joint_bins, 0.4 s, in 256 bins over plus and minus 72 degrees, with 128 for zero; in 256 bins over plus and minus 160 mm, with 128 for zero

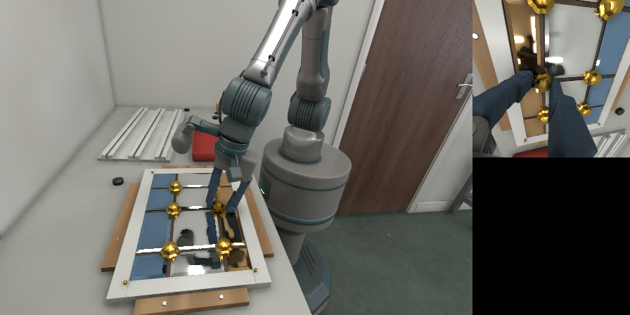R joints -49 21 113 -17 41 167, 396 351 37, 21 -5 -98, 94 -26 22, 33. Torso joints 44. Base. Camera 440 808 405, -17 -86 -48, -99 15 8

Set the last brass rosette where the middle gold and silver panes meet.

129 127 129 130 125 115 94 128 128 128 128
